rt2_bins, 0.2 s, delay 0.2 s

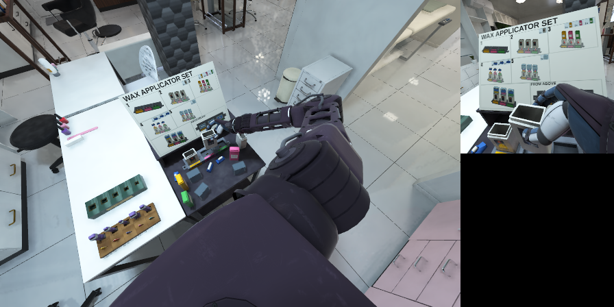R 472 -277 197, 24 72 -65, 95 -32 0, 34, tips 13 13 104, 20 59 105, 5 59 105, -8 35 48, -18 35 44. Base. Head -44 61. Camera 98 -49 783, 35 -33 -88, -69 -72 0

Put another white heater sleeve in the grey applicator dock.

0 134 133 104 128 128 139 193 128 128 128 128 128 128 128 128 128 128 128 128 128 128 128 128 128 128 128 128
